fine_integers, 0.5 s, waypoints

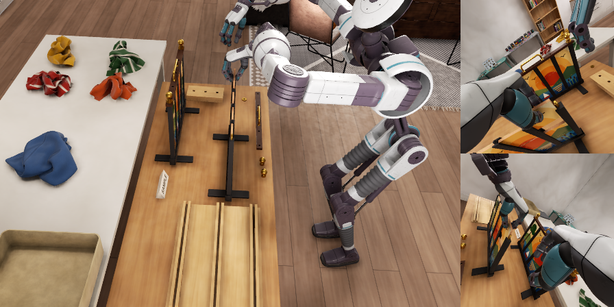R 619 -381 436, 12 11 -99, 73 67 17, 41, tips 21 27 153, 30 88 155, 6 88 154. L 633 -169 378, 5 -2 -100, -99 14 -5, 3, tips 21 -46 153, 29 -69 155, 6 -69 154. Base. Camera 884 1494 1453, -11 -73 -67, -99 11 4
61916,-38078,43636,12350,28055,2387,4062,2107,2725,15335,2989,8820,15451,554,8834,15411,63264,-16889,37832,-20349,23529,-724,258,2137,-4592,15287,2938,-6850,15476,575,-6929,15421,0,0,0

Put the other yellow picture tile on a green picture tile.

61923,-38069,43610,12349,28058,2386,4084,2093,2740,15334,3017,8778,15455,557,8831,15479,63267,-16998,32909,-20341,23530,-753,0,2187,-5542,15037,2937,-6202,15227,575,-6678,15320,4,-12,3
